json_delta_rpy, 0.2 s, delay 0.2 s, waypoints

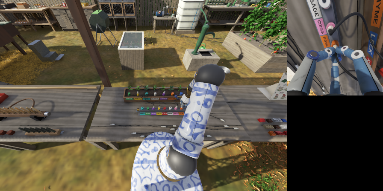R 488 -209 91, 2 -1 -100, 75 -66 2, 3, tips 0 -8 146, 9 4 146, -10 5 146. Base. Head 0 51. Camera 14 151 826, 63 0 -78, 0 -100 0

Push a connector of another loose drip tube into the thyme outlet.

{"arm": {"position": {"x": 0.0, "y": 0.2, "z": 10.0}, "rotation": {"roll": 0.0, "pitch": 0.0, "yaw": 0.2}, "grip": 0.13, "thumb": {"thumb_x": 0.0, "thumb_y": -10.3, "thumb_z": -0.4}, "index": {"index_x": 6.2, "index_y": 4.1, "index_z": 0.0}, "middle": {"middle_x": -5.4, "middle_y": 3.3, "middle_z": 0.0}}, "base": {"forward": 0.2, "left": 0.0, "turn_left": 0.0}, "head": {"pan": 0.1, "tilt": 0.0}}
